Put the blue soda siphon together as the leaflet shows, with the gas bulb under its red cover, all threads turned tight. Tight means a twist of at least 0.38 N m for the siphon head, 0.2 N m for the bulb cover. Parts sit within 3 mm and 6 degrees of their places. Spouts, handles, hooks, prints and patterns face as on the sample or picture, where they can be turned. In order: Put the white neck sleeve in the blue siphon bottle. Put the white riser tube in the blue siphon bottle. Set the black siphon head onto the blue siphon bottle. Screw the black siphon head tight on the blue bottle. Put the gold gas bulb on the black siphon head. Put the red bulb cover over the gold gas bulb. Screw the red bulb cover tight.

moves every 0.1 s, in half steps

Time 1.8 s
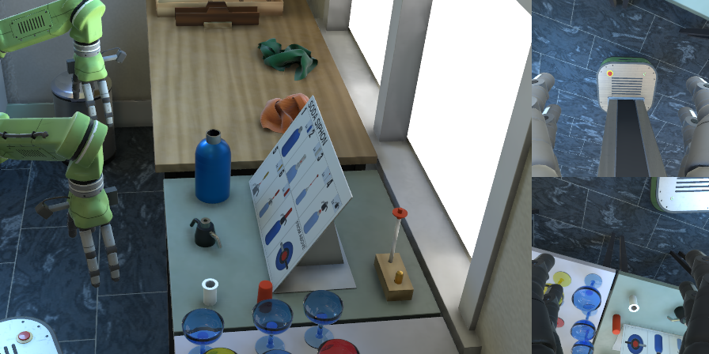C536 R432746527500600500455500589126t518426647i518574647m482574647r482426647e368701566 L409745656500600500545500411126t518574647i518426647m482426647r482574647e334702654

R498498501 L498500501
R503504505500498500500t500506500i500494500m500494500r500506500
R513512511500494500500t500512500i500489500m500489500r500511500
R528524522500486500500t500511500i500489500m500489500r500511500 L497498500
R545536532499478498500t500509499i500490499m500490499r500511499
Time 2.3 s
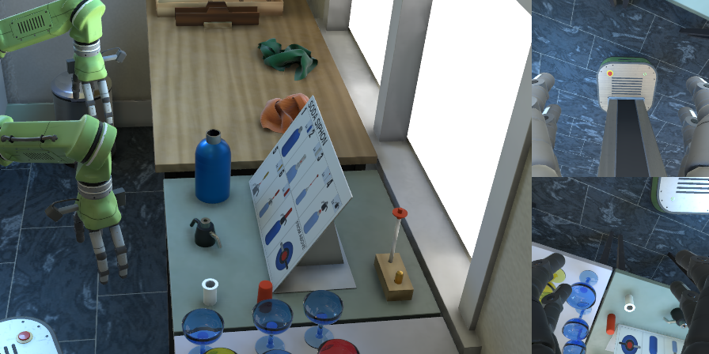C536 R436749530499600500449500586109t518438647i518562647m482562647r482438647e370703565 L409745657500600500545500411126t518574647i518426647m482426647r482574647e334702654

R556548541499472498500t500506500i500489500m500489500r500511500
R565556547502470499500t500505500i500489500m500489500r500511500
R570558551502468499500t500506500i500488500m500488500r500512500
R571560552500466497500t500507500i500489500m500489500r500511500
R571558552500466497500t500508500i500489500m500489500r500511500
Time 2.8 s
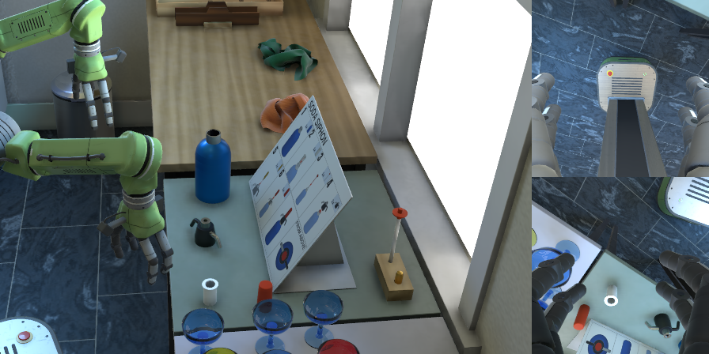C536 R454764543499600500427499568082t518448647i518546647m482546647r482455647e379710563 L409745656500600500545500411126t518574647i518426647m482426647r482574647e334702654

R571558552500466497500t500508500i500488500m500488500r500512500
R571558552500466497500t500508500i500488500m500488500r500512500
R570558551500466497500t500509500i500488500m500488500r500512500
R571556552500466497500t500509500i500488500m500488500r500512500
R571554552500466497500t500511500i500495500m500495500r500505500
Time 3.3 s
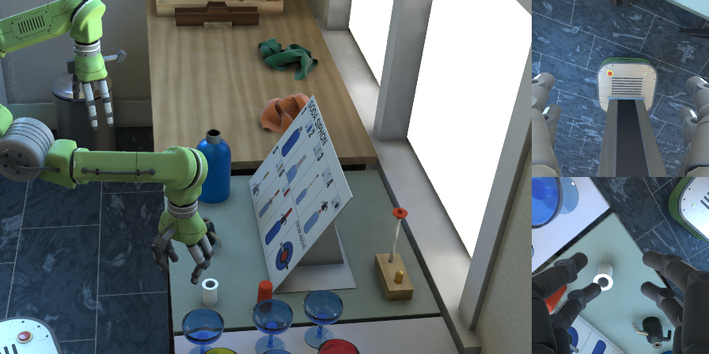C536 R471778556499600500411499545054t518460647i518530647m482530647r482470647e395713563 L409745657500600500545500411126t518574647i518426647m482426647r482574647e334702654

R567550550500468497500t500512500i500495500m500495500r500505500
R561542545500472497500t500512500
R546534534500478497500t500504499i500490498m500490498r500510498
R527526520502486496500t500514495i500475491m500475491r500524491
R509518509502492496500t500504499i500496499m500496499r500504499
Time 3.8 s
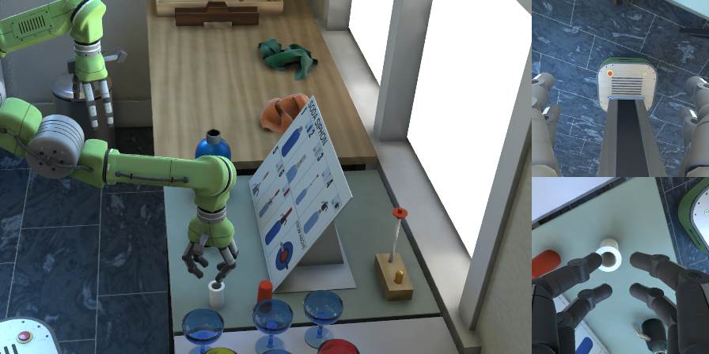C536 R485790566500600500403500524018t518478644i518512643m482512643r482488643e409712566 L409745657500600500545500411126t518574647i518426647m482426647r482574647e334702654

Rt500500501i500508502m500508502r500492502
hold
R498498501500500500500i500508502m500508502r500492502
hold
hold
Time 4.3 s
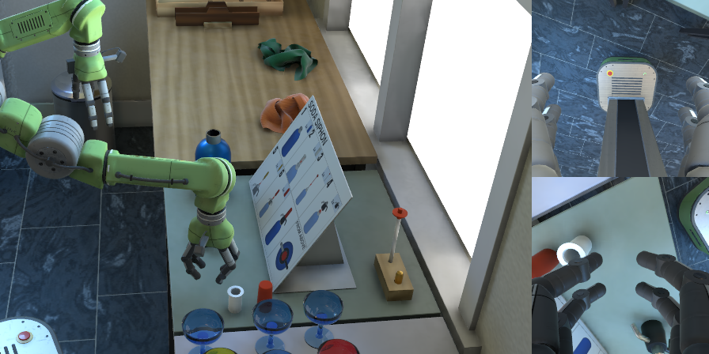C536 R485791566500600500403500523033t518475646i518524646m482524646r482476646e409713566 L409745656500600500545500411126t518574647i518426647m482426647r482574647e334702654

R503498498500508500500
R513496494499518498500
R519496492499528498500
R520496491500532500500
R520498491500534500500
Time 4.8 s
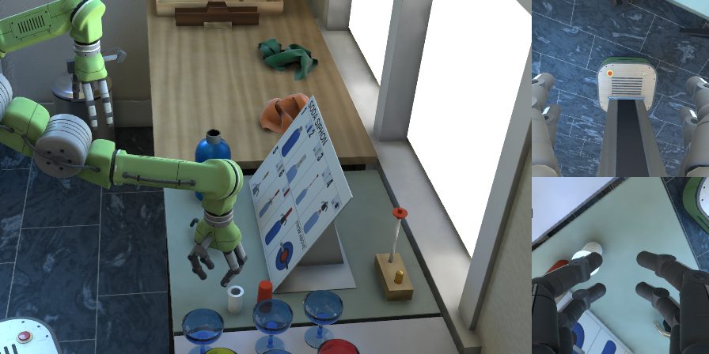C536 R489790565500600500408500540033t518475646i518524646m482524646r482476646e413712565 L409745656500600500545500411126t518574647i518426647m482426647r482574647e334702654

R522496489500534500500
R522496489500534500500
R522496489500534500500
R520496491499534498500
R523496491499534498500
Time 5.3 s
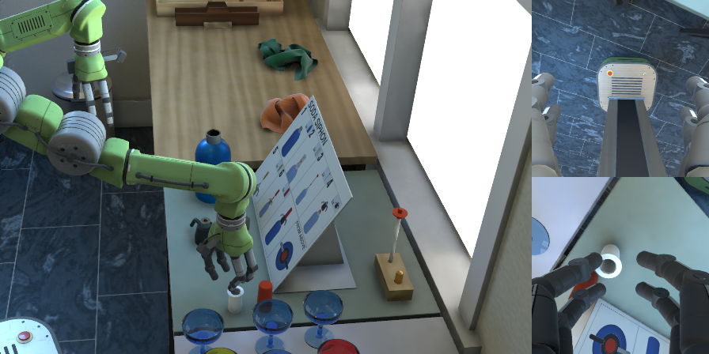C536 R496790562500600500427500568033t518475646i518524646m482524646r482476646e420709564 L409745656500600500545500411126t518574647i518426647m482426647r482574647e334702654

R520498491500532500500
R519498492500528500500
R509500496500520500500
R504498499
hold
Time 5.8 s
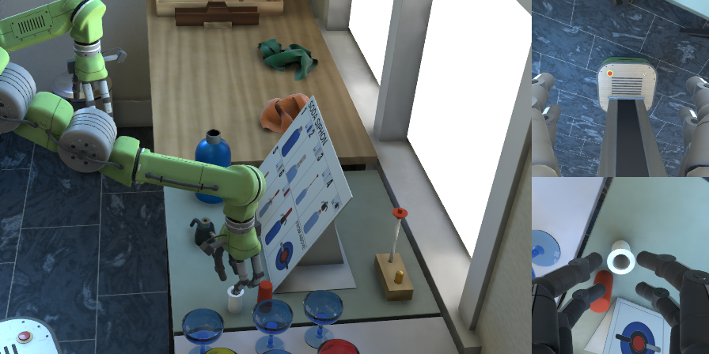C536 R500791560499600500440500580033t518475646i518524646m482524646r482476646e426706563 L409745656500600500545500411126t518574647i518426647m482426647r482574647e334702654

hold
hold
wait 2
R496496501
R494496502
hold
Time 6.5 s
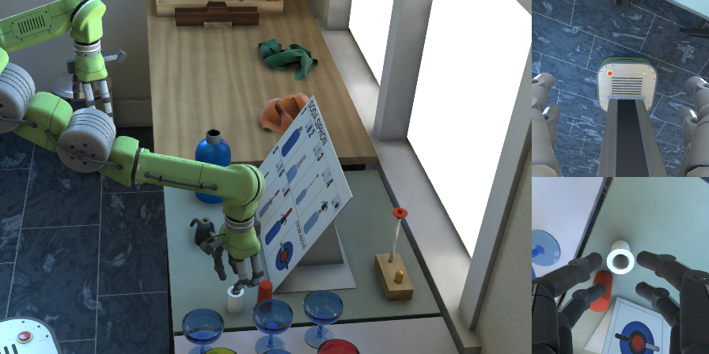C536 R499790560500600500440500580033t518475646i518524646m482524646r482476646e425707563 L409745656500600500545500411126t518574647i518426647m482426647r482574647e334702654

hold
R498498501
R498508501
R497522500
R497534500
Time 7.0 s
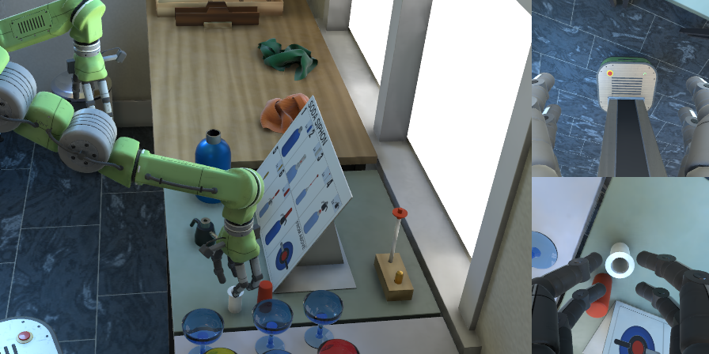C536 R499793560499600500440500580033t518475646i518524646m482524646r482476646e426707563 L409745656500600500545500411126t518574647i518426647m482426647r482574647e334702654

R498538501500500497500
R498530501
R497520500
R497508500
R496504501
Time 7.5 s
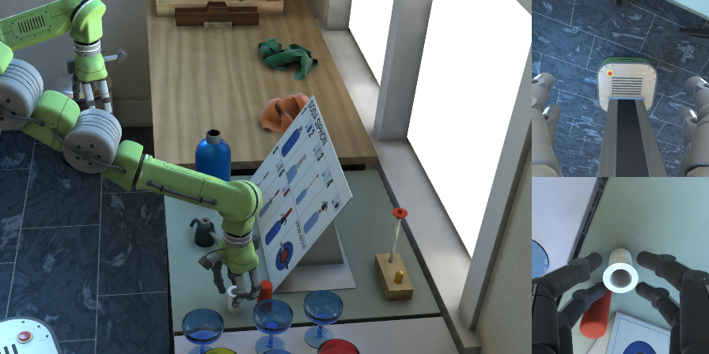C536 R499800560500600500440500580033t518475646i518524646m482524646r482476646e428707563 L409745656500600500545500411126t518574647i518426647m482426647r482574647e334702654

hold
hold
Rt500502500i500497500m500497500r500502500
Rt500508500i500492500m500492500r500508500
Rt500511500i500488500m500488500r500512500
Rt500501500i500498500m500498500r500502500
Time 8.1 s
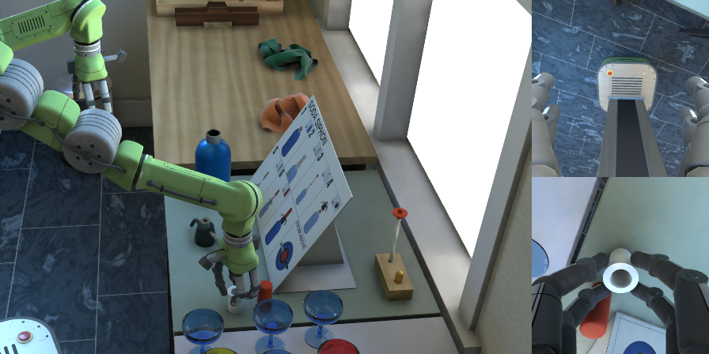C536 R499800560500600500440500580020t518482646i518518647m482518647r482482647e428707563 L409745656500600500545500411126t518574647i518426647m482426647r482574647e334702654

Rt500505498i500492497m500492497r500508497
Rt500504500i500497500m500497500r500504500
Rt500504499i500495499m500495499r500505499
Rt500505498i500492497m500492497r500508497
Rt500508496i500486494m500486494r500513494
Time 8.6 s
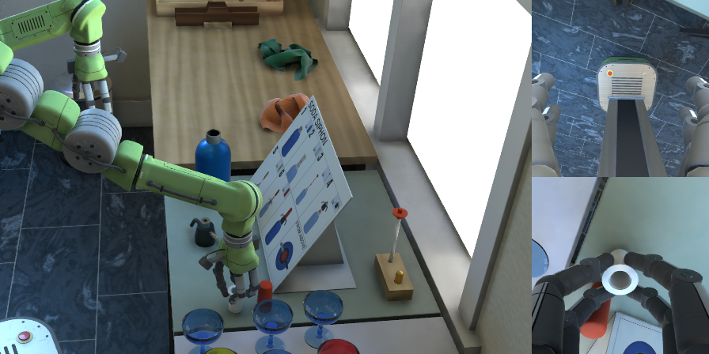C536 R499800560500600500440500580007t518487645i518511645m482510645r482489645e428707563 L409745656500600500545500411126t518574647i518426647m482426647r482574647e334702654

hold
Rt500507498i500489496r500511496
Rt500507498m500492497
Ri500489496
Rt500508497i500488495m500492497
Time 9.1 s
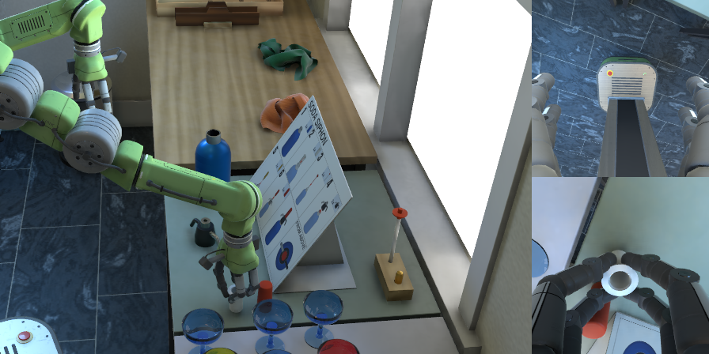C536 R499800560500600500440500580003t519489645i518509645m482507644r482492644e428707563 L409745656500600500545500411126t518574647i518426647m482426647r482574647e334702654

hold
R498494501
R498482501i500488495m500490496r500510496
R496468505
R483454524500496500500t499506498i500490496
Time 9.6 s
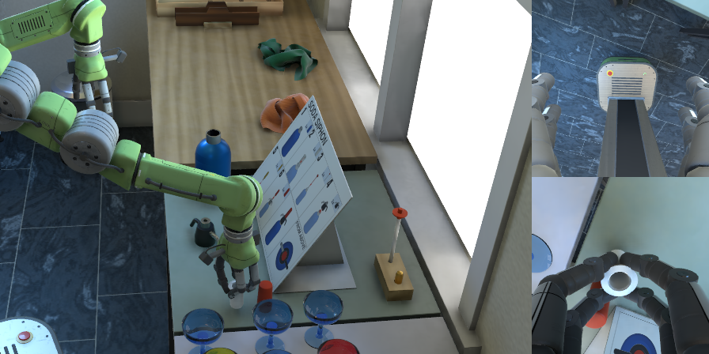C536 R499797561501600500440500580001t519491644i518507644m482507644r482492644e426707563 L409745656500600500545500411126t518574647i518426647m482426647r482574647e334702654

R471446545500490500500t499505499m500492497r500509497
R458446569500486500500i500492497r500508497
R451448583500486500500t499504499i500493498m500493498r500507498
R448450589500486503500t499503499i500495499m500495499r500505499
R449450590500486503500t499501499i500496499m500497499r500503499
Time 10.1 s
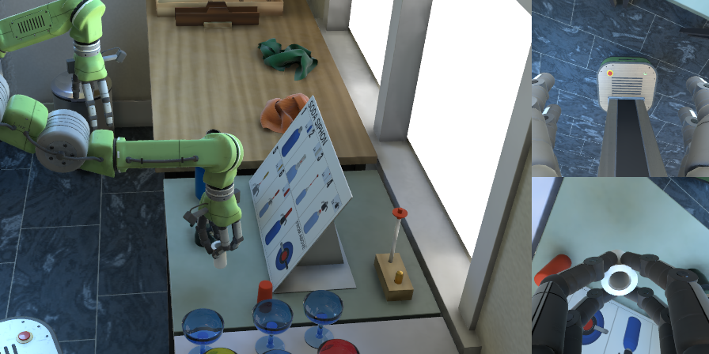C536 R489784578501600500432501573002t519490645i518508645m482507645r482492645e412712570 L409745657500600500545500411126t518574647i518426647m482426647r482574647e334702654

R450450589501486502500i500498499m500499499r500502499
R450450589501484502500t499500500i500499500r500501500
R450450589501484502500m500501500r500500501
R449448590501486502500t499500500i500499500
R448448589501486502500t499500500i500499500r500499500
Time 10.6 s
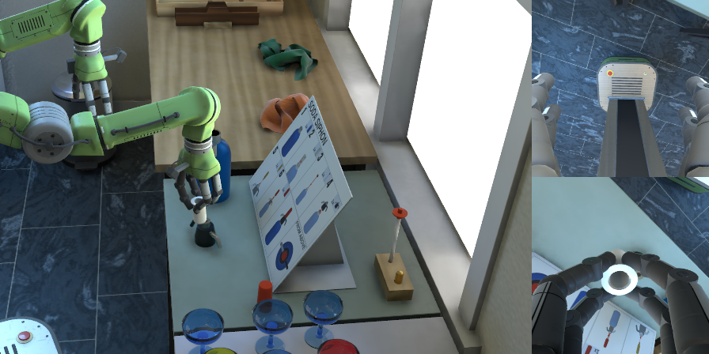C536 R475769603501600500422501563005t519488646i518509646m482509646r482491646e403712576 L409745657500600500545500411126t518574647i518426647m482426647r482574647e334702654

R449450587500484500500i500501500
R450450589500484500500m500501500r500499500
R450450589501486502500
R449450587501486502500
R449450587501486502500i500498499m500499500
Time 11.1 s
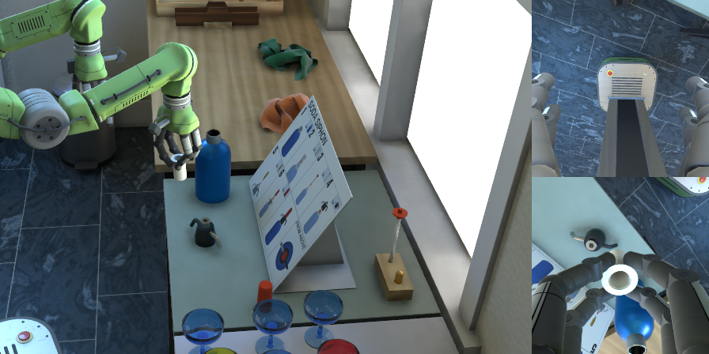C536 R462756626501600500414501551007t518488646i518511646m482510646r482490646e398708583 L409745657500600500545500411126t518574647i518426647m482426647r482574647e334702654

R449450587501486502500t500501500i500497499m500498500r500501500
R451450586501486502500
R455454578500486500500
R461460569500488500500i499498500
R471470550501492502500i500499500
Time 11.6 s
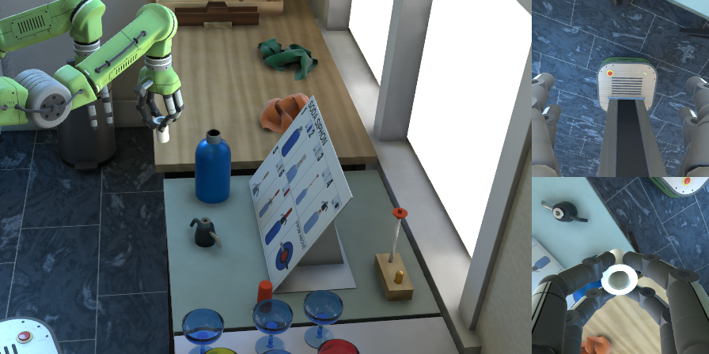C536 R450745646501600500409501541007t519488646i518510646m482510646r482490646e397702592 L409745657500600500545500411126t518574647i518426647m482426647r482574647e334702654

R480480531501494502500t499500500m499500500r499500500
R489490513
hold
R499498498
hold
Ri499500500r500499500
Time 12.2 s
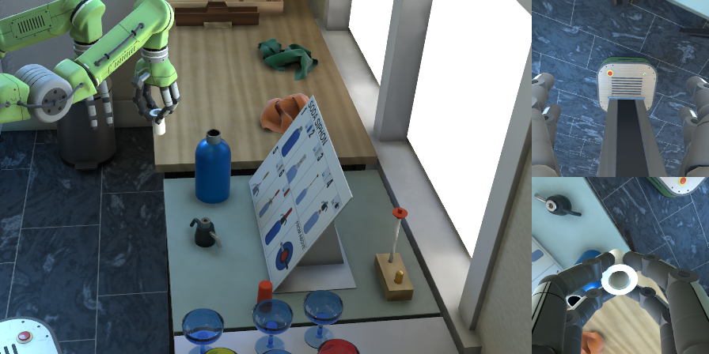C536 R449743649500600500408500539007t518487646i518511646m482510646r482490646e397701595 L409745657500600500545500411126t518574647i518426647m482426647r482574647e334702654

B503495505
B507485514
B513474525
B518464535
B523455543
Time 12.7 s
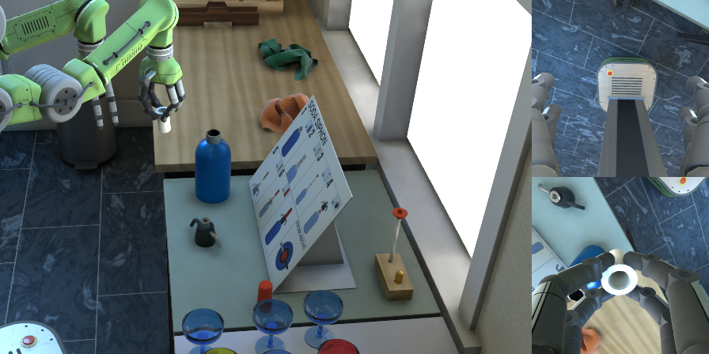C536 R453743651501600500406501533008t518487646i518511646m482510646r482489646e406701593 L413745656500600500551499414126t518574647i518426647m482426647r482574647e340702648

B526448549
B529444554
B531441557
L497500502 B532440559
B531441558
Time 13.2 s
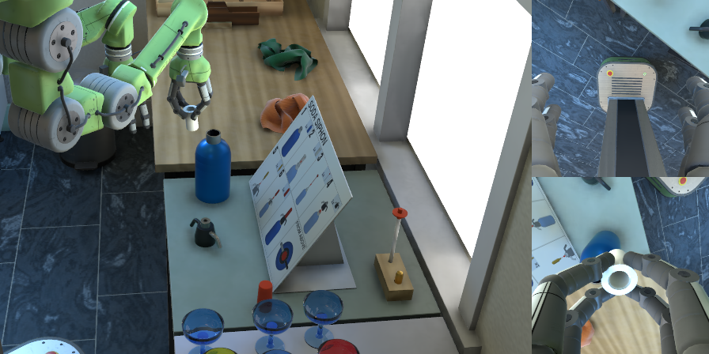C536 R469743656500600500401500514008t518487646i518511646m482510646r482489646e434701590 L429745653500600500567500426126t518574647i518426647m482426647r482574647e358702631

B530444555
B527449550
B523454544
B518463536
B513472526
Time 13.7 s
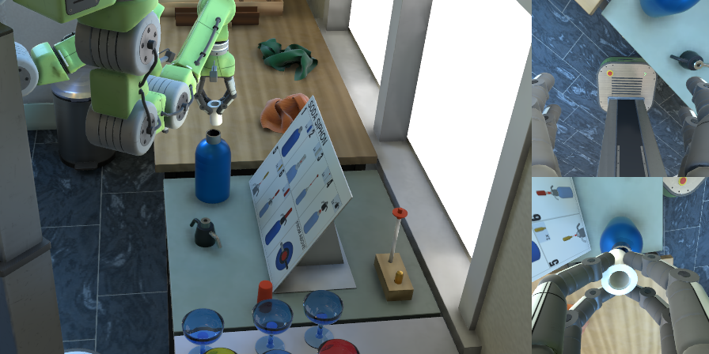C536 R483744663500600500400500497008t518487646i518511646m482510646r482489646e458701592 L444745653500600500579500438126t518574647i518426647m482426647r482574647e376702619

B508483516
B503493507
hold
hold
hold
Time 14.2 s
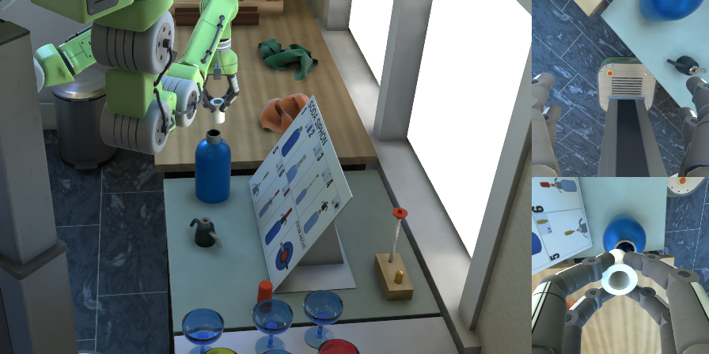C536 R483743665500600500400500494008t518487646i518511646m482510646r482489646e462701593 L444745654500600500580500441126t518574647i518426647m482426647r482574647e379702617

hold
hold
hold
hold
hold
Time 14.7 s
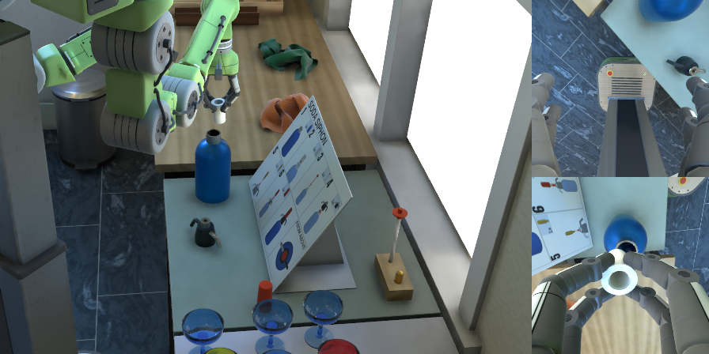C536 R484743665500600500400500494008t518487646i518511646m482510646r482489646e462701593 L445745654500600500580500441126t518574647i518426647m482426647r482574647e379702617

hold
R496500498
R494510499
R491520501
R488524501
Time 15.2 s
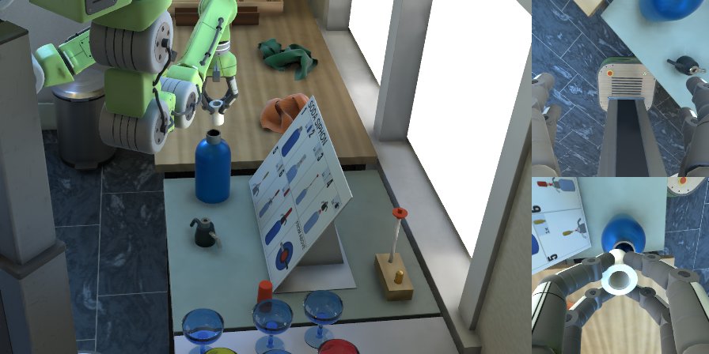C536 R483746665500600500400500494008t518487646i518511646m482510646r482489646e462702593 L445745654500600500580500441126t518574647i518426647m482426647r482574647e379702617

R488520501
R492512499
hold
hold
hold
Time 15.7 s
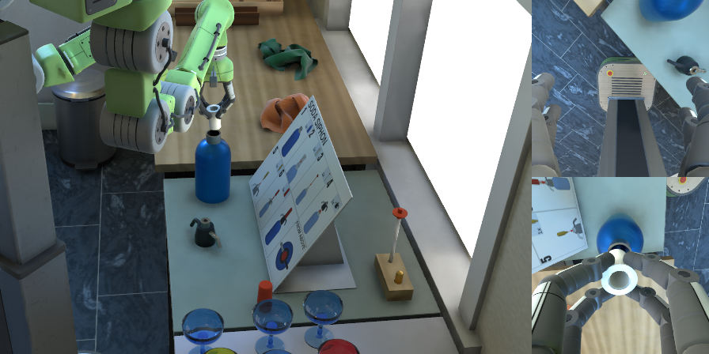C536 R481748665500600500400500494008t518487646i518511646m482510646r482489646e461704593 L445745654500600500580500441126t518574647i518426647m482426647r482574647e379702617

hold
hold
hold
R500500497
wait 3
R499506498501500509500
R499516498502500516500
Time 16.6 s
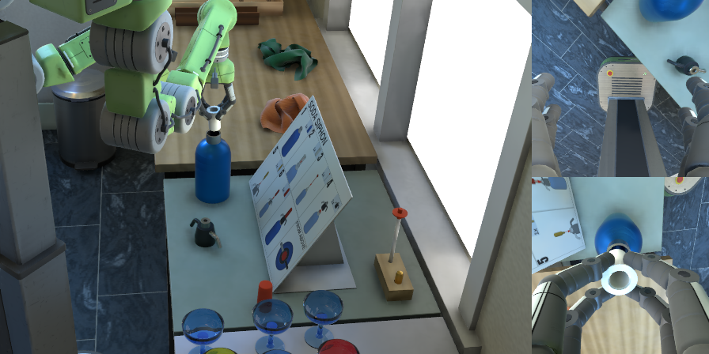C536 R481750665496600501400496494008t518487646i518511646m482510646r482489646e462704593 L445745654500600500580500441126t518574647i518426647m482426647r482574647e379702617

R500522497501500512500
R500524497
R499526498
R499530498
R499528498
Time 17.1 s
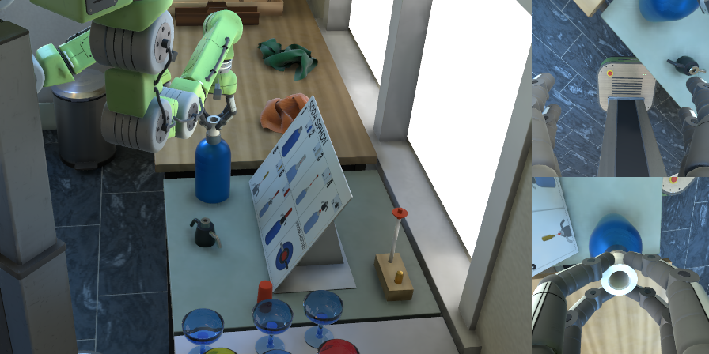C536 R481757665493600501400493494008t518487646i518511646m482510646r482489646e463707592 L445745654500600500580500441126t518574647i518426647m482426647r482574647e379702617

R499524498
R499520498
R499518496
hold
hold
